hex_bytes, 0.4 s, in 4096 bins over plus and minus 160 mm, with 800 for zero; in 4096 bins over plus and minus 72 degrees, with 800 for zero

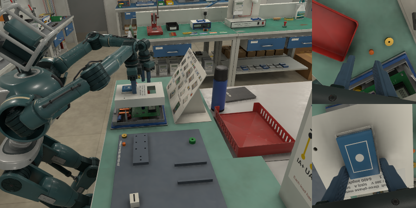R -133 528 1063, 1 100 0, -6 0 100, 55. L -86 577 1263, 0 100 0, 75 0 -66, 33. Base. Camera 710, -2 51 86, 100 5 0

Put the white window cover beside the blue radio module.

6AE40183A80080080097E4E4A908867FB800A24B27800800800
